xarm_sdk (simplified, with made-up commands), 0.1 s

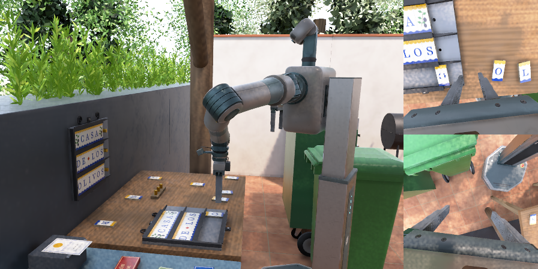R 346 -414 1036, 0 0 -100, 0 100 0, 128. L 272 415 853, 0 0 -100, 47 -88 0, 46. Base. Camera -401 1556 1367, 55 -82 -18, -83 -56 1
right.set_servo_cartesian([346.1, -414.2, 1036.1, 179.8, 0.1, 180.0])
right.set_gripper_position(850)
left.set_servo_cartesian([272.3, 414.8, 852.6, 180.0, 0.0, 28.0])
left.set_gripper_position(304)
base.move(0.0, 0.0, 0.0)

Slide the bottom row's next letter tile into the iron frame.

right.set_servo_cartesian([345.6, -414.4, 1036.3, 179.8, 0.2, 179.9])
left.set_servo_cartesian([294.2, 356.7, 852.9, 180.0, 0.0, 30.0])
base.move(-0.1, 0.0, 0.0)
